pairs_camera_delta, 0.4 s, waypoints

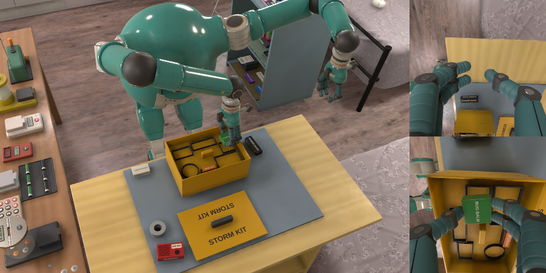R 79 1 1375, -3 65 76, 46 69 -56, 36, tips 0 -27 145, 12 25 147, -12 26 146. L 439 -146 1405, -3 64 77, 37 72 -59, 19, tips 0 19 145, 12 -18 146, -12 -17 147. Base. Camera 1893, 3 -64 -76

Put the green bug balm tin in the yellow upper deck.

R: position x=+0 y=+8 z=+11 rotation rx=-0.2 ry=+3.6 rz=+4.1 grip=-15 thumb thumb_x=+0 thumb_y=+16 thumb_z=-5 index index_x=+0 index_y=-12 index_z=-3 middle middle_x=+0 middle_y=-11 middle_z=-3 | L: position x=+0 y=+0 z=+0 rotation rx=+0.0 ry=+0.1 rz=-0.1 grip=+1 thumb thumb_x=+0 thumb_y=+0 thumb_z=+0 index index_x=+0 index_y=+0 index_z=+0 middle middle_x=+0 middle_y=+0 middle_z=+0
